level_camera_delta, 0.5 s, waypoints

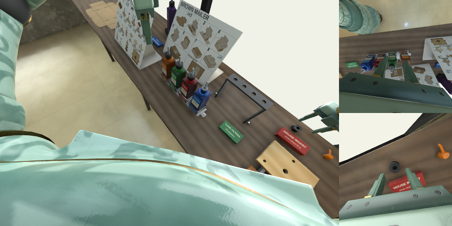R 650 499 177, 0 100 0, 46 0 -89, 56. L -76 234 406, 0 100 0, -28 0 96, 40. Base. Camera 567, 0 90 43, 100 0 0

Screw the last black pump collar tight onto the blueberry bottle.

R500557502500500499500 L500500500 B500500500
